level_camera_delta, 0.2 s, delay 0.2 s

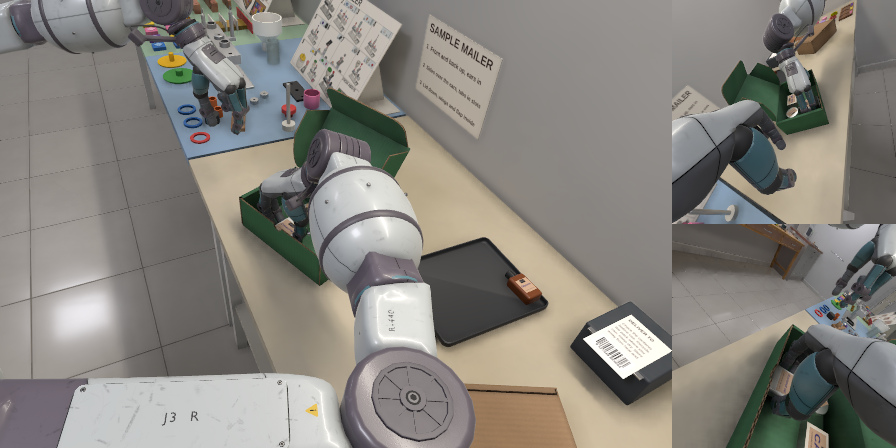R -66 659 699, 2 100 1, -72 0 69, 47, tips 21 23 153, 30 90 155, 5 91 154. L -211 537 892, 0 100 0, -91 0 41, 23, tips 21 -28 153, 22 -88 155, 9 -54 92. Base. Camera 690, 4 68 74, 100 -6 0

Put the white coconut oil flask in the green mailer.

R500505500500500500498t500500500i500500500m500500500 L500500500500500500501t500500500i500500500m500500500 B500500500
